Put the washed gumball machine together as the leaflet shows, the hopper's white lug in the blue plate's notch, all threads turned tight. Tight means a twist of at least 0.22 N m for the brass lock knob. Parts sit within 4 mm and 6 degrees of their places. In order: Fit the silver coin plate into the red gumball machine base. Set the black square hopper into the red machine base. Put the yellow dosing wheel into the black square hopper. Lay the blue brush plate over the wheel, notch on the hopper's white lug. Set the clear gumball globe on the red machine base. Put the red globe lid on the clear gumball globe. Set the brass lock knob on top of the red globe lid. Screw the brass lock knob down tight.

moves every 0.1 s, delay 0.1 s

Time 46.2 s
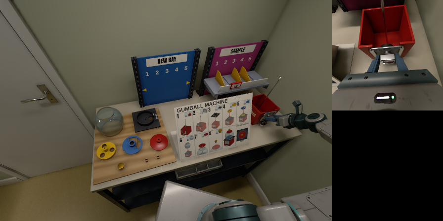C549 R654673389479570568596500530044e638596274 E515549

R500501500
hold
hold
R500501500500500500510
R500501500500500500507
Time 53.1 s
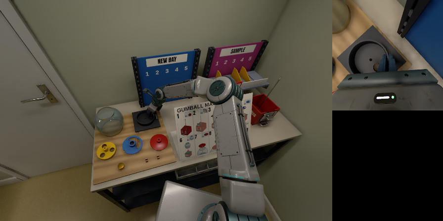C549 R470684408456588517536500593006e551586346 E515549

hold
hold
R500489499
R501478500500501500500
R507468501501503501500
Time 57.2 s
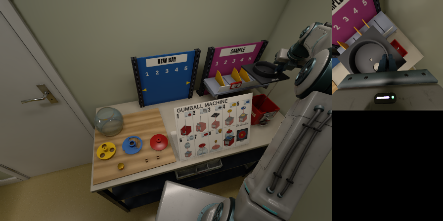C549 R636605407516588544594500465006e579542307 E515549

hold
hold
hold
R509500499
R520501499
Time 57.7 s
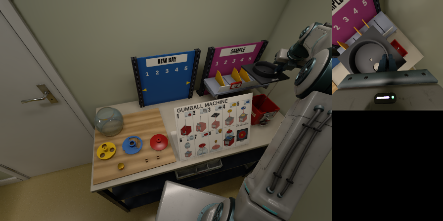C549 R636605407517588544594500465006e579542308 E515549

R532502498
R537503499
R538502499
R536503499501499500500
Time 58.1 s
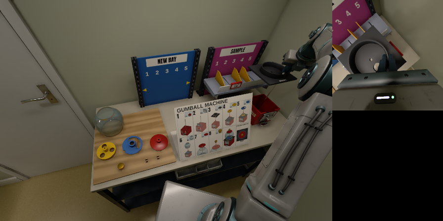C549 R649606407516589543594500465006e588549311 E515549

R530503498
R521504499
R511505500
R505508500
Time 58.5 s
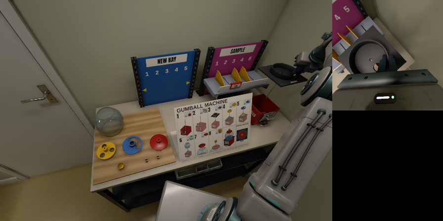C549 R660608407516588544594500466006e594555313 E515549

R502510499
R500511499
R499511500
R499510500
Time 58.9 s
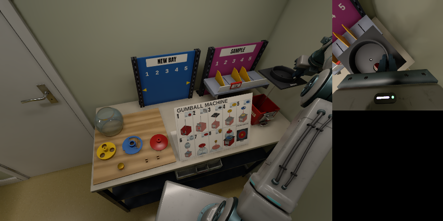C549 R661612406516588544594500466006e594556313 E515549

R500511499
R500512499
R500517500
R499523500
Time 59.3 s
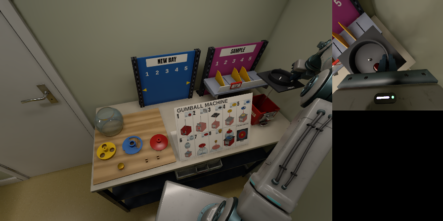C549 R661618406516588544594500465006e595556313 E515549

R499531500
R500536500
R500539500
R500540500
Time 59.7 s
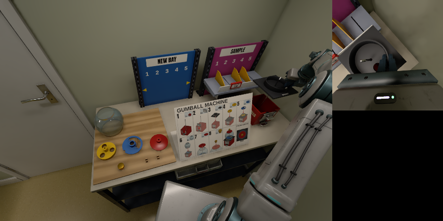C549 R661631407516588544594500465006e596559315 E515549

R500538500e509511503
R500535499e509512503
R500530499e507511503
R500523499e505509503
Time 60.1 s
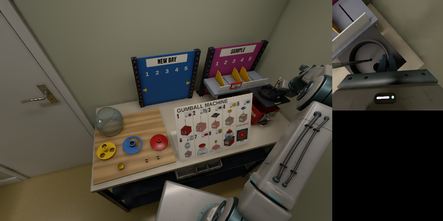C549 R661647406516588544594500466006e599564317 E515549

R499515500e504506502
R500510500e503505501
R500509499e503504501
R500508500e502503500
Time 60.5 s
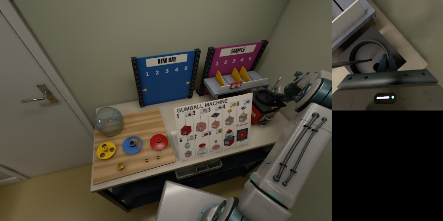C549 R661653406516588544594500466006e600566317 E515549

R499508500e502503501
R499508500e502504501
R500508500e502504501
R500507500e503504501
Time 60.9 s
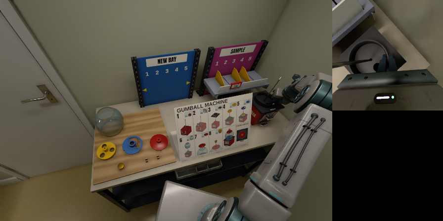C549 R661657406516588544594500466006e601568318 E515549

R500504499e502502500
Re502502500
hold
R500499500
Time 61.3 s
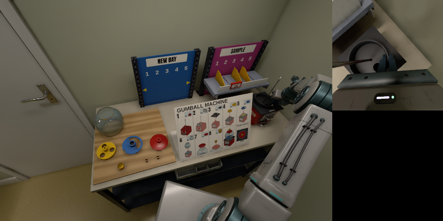C549 R661659406516588544594500466006e601568318 E515549

R500500500500500500518
hold
hold
hold
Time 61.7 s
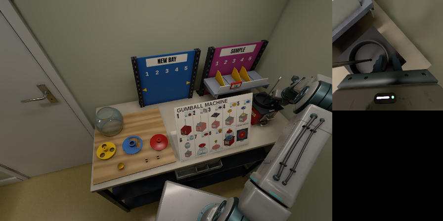C549 R661659406516588544594500466024e601568318 E515549

R500498500
R499488498
R498477495
R495469492
R492467490
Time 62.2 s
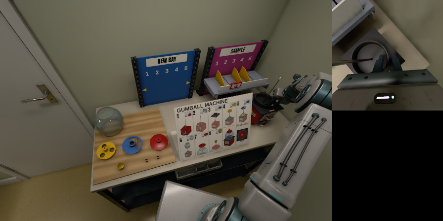C549 R660653405516588544594500466024e599563316 E515549

R482471485500499500500
R470476479500498500500
R460477474501498500500
R456476473501497501526e476460469
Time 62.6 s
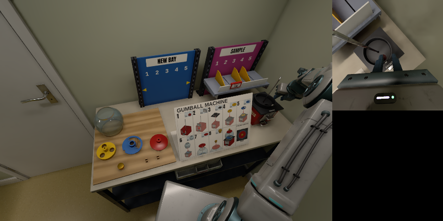C549 R651641398515588545594500467024e591549307 E515549

R456476472500497501500e475463468
R457477471500497501500e473466468
R455477472500497501500e470469468
R455476472500497501500e469472467
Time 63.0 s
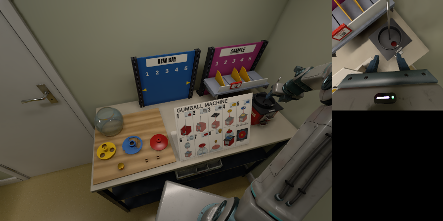C549 R633631386513588547596501471050e580534294 E515549

R456476472500497500500
R455477472500497500500
R453479473500497501500
R451482474500497501500
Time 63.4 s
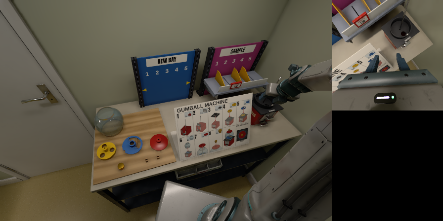C549 R615622374511587548597501475050e566525280 E515549

R450486475500496501500
R448490477500496501500
R446494480500494502500
R445498482499491503500
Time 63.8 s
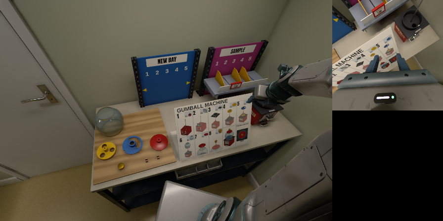C549 R594616364508587549598502480050e553520266 E515549

R444502484499489503500
R443506485499489503500
R442510487499489503500
R443513489499490503500
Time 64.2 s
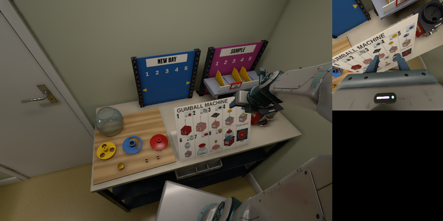C549 R571617357497588548600506494050e545519257 E515549

R444514491499490503500
R444514491499489503500
R444515490499489503500
R443515490499490503500
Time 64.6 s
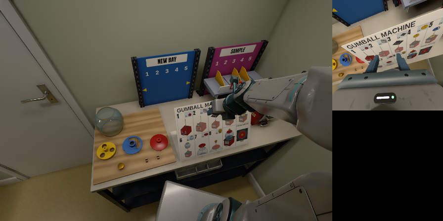C549 R547623353487588546599510509050e543520255 E515549

R443515491499490503500
R443515491499490503500
R444515490499490503500
R444514490499489503500
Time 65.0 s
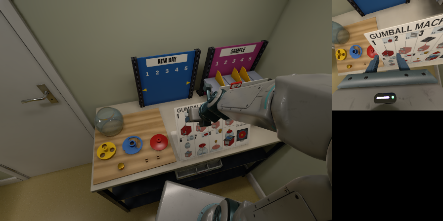C549 R524629348478588542596513523050e543520258 E515549

R444514490499489503500
R444515491499490503500
R444516491499490503500
R444517491500490503500
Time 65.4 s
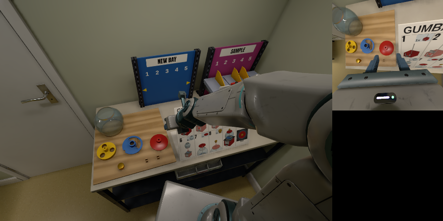C549 R498637343468587536591518538050e543520268 E515549

R444518492500489503500
R444519493501490503500
R445520495505491502500
R446522495508493502500
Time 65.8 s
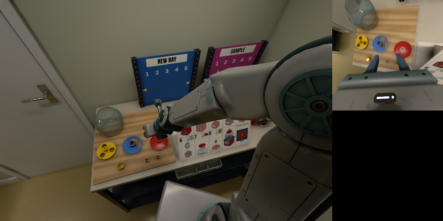C549 R478644340460586533584520550050e538524284 E515549

R447523496510494502500
R448524497511494502500
R449525498511493502500
R449525498511493502500
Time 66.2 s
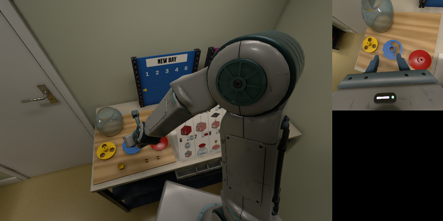C549 R456654338455580540579514560050e525534300 E515549

R450526498511494501500
R451526498511494501500
R455524498510494502500
R461520499509495502500
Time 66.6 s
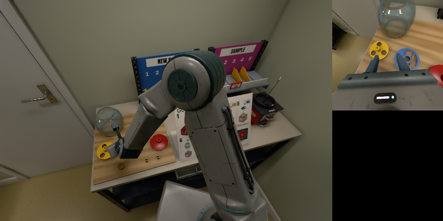C549 R435665337450573547573505569050e508548311 E515549

R469515500507496501500
R477512499505497501500
R487506500503498501500
R496502500
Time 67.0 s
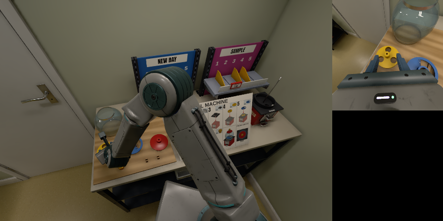C549 R423671336446567551569501572050e500556314 E515549

R500499500
hold
hold
hold
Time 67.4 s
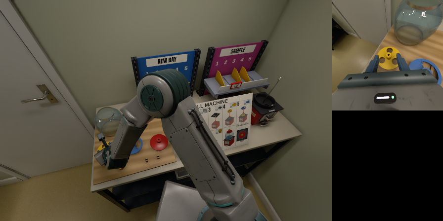C549 R423671336446567551569500573050e499556314 E515549

R498508503500500500490
R496516506
R495521507
R494519507
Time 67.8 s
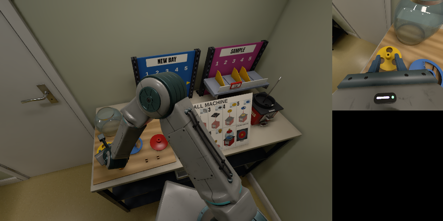C549 R421677338446567551569500573040e498561317 E515549

R495515506
R495512506
R495510506
R495508505
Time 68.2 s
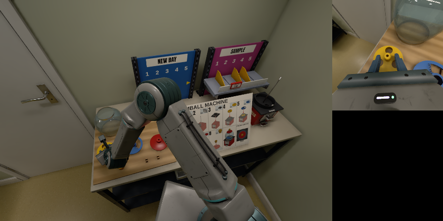C549 R419682341446567551569500573040e495567320 E515549

R497505503
hold
hold
R500499500500500500460
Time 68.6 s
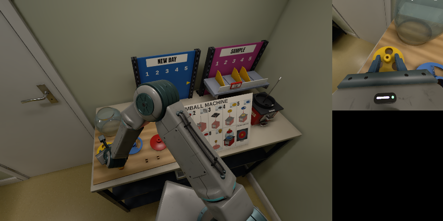C549 R418684341446567551568500573040e494568320 E515549

Re497498496
hold
hold
R501500500
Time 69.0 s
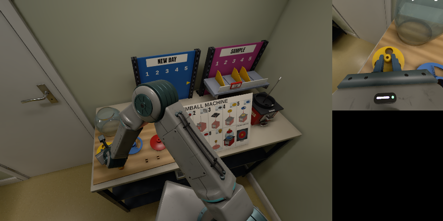C549 R418684341446567551568500573021e494568319 E515549

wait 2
R501489500
R502478500
R507470503
R514468507499501499500
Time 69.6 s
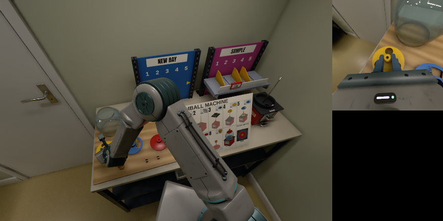C549 R419678341446567551568500573021e497561317 E515549

R525466513498501499500
R534464517498501499500
R539464519497501498500
R540465519497501498500
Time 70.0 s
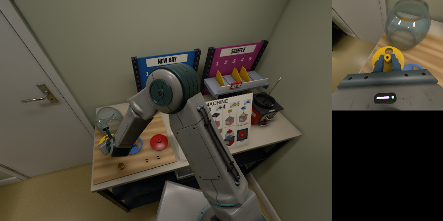C549 R430664347447569550569501572021e511547313 E515549

R539464519497502498500
R540464520498502498500
R540464520498501498500
R540464520498501498500
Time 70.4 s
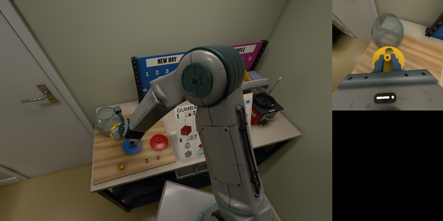C549 R448647357451573548571502570021e526535304 E515549

R539464520497502498500
R539464520497502498500
R540464520498501498500
R542465520498501499500
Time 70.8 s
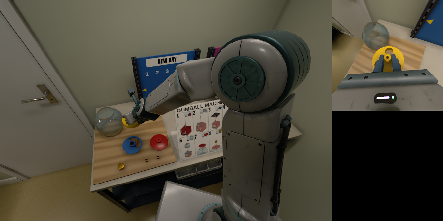C549 R462634364454576546572502569021e535527291 E515549

R543468520497501499500
R545471520497502498500
R547475520498502498500e515495486
R549478519498502498500
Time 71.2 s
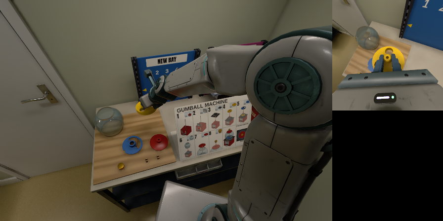C549 R480621373456578544574503567021e542524283 E515549

R551481520499503499500
R551484519500503500500
R552488519501503501500
R554492519501503501500
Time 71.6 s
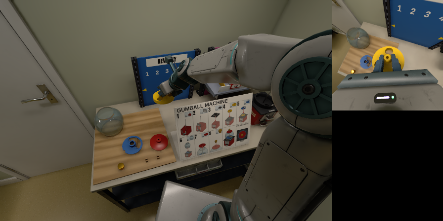C549 R501614381458579545576503564021e548523281 E515549

R555495518501504501500
R555497517501504500500
R555498517501503500500
R555499518501503500500
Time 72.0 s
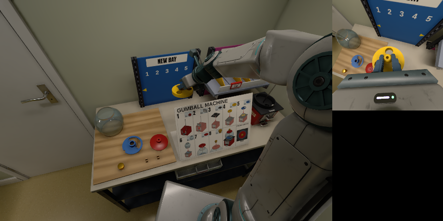C549 R523612389460578548579503561021e553524283 E515549

R555499517501503500500
R555498516501504500500
R556497515501504501500
R556497514502503501500e523508510
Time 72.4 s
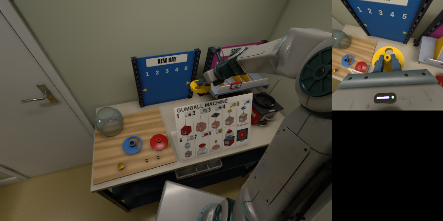C549 R546611396462577551582503557021e560526288 E515549

R556497513502503500500e524508509
R556496511502503500500
R556495511502503501500
R557495510503503501500
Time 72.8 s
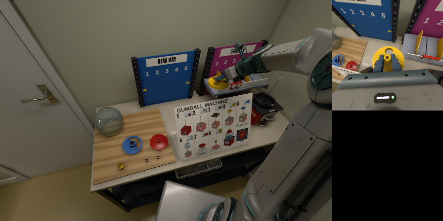C549 R569610401463576554584503554021e570530292 E515549

R557495509504503501500
R556494508504502501500
R556494506503502501500
R557494506503503501500
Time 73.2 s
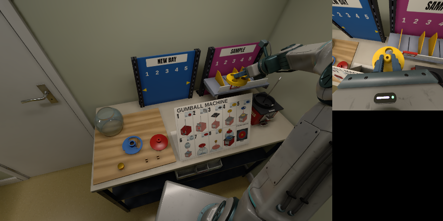C549 R593608405464572559586502551021e580535296 E515549

R557493505504503501500
R555493505504502501500
R550494505503502501500
R544495504503502501500
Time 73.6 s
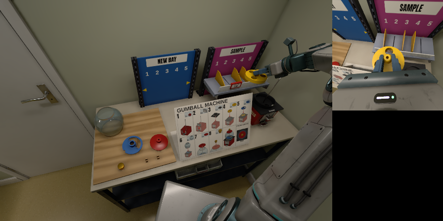C549 R616606408465569563588501548021e590543300 E515549

R535495503
R526496502502501500500
R514498502
hold
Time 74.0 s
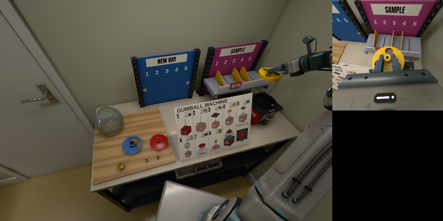C549 R630604409465567566589500546021e596548302 E515549

hold
hold
R509500501
R520501502
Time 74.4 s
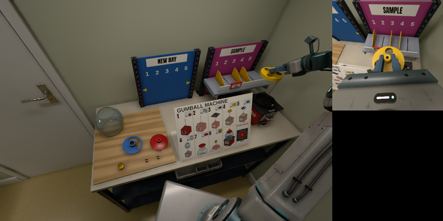C549 R630604409465567566589500546021e597549303 E515549

R530502504
R533502504501501500500
R529502504
R522502503
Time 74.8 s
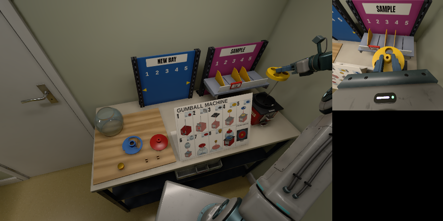C549 R642605411466567566589500546021e604558307 E515549

R513504502
R506506501
R502507500
R501507500
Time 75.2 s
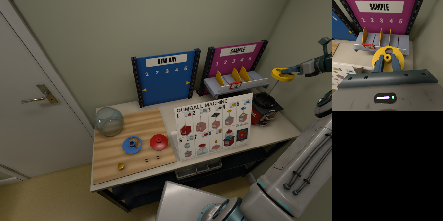C549 R647607412466566567589500546021e606563308 E515549

R500508500
R500508500
R499508500
R500508500
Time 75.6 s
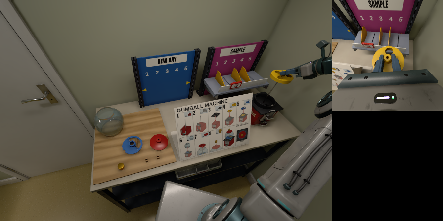C549 R647610412466566567589500546021e607563308 E515549

R500508500
R500510499
R500516499
R500524500
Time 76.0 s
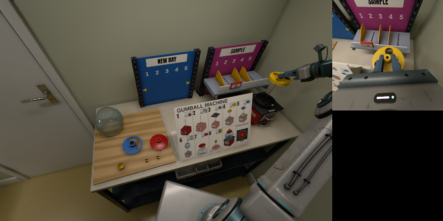C549 R647614412466566567589500546021e607564308 E515549

R501532500
R500538500
R500542500
R500543500
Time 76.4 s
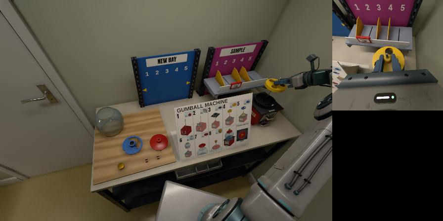C549 R647628412466566567589500546021e610568309 E515549

R500540500
R500535500
R500528500
R501520500
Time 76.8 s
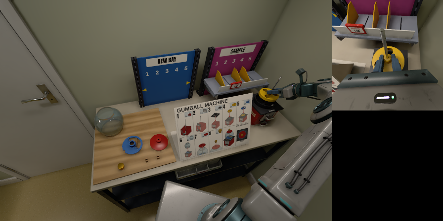C549 R647644412466566566589500546021e613574311 E515549

R500514499
R500511500
R500510500
R500510500
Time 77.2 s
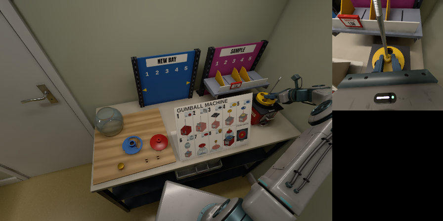C549 R647651412466566566589500546021e614576311 E515549

R500509500
R500509500
hold
R500502500
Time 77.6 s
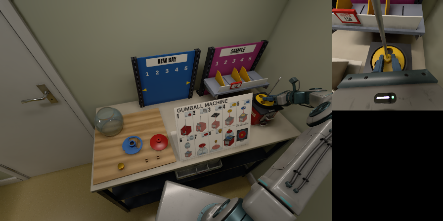C549 R647654412466566567589500546021e615578312 E515549

hold
hold
R500501500500500500517
hold
hold
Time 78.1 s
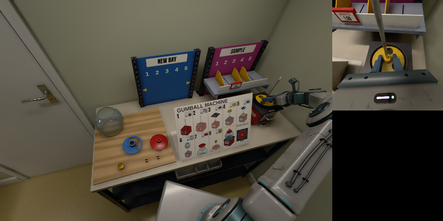C549 R647655412466566566589500546038e615579312 E515549

hold
R502494496
R505486489
R508479483
R508475480
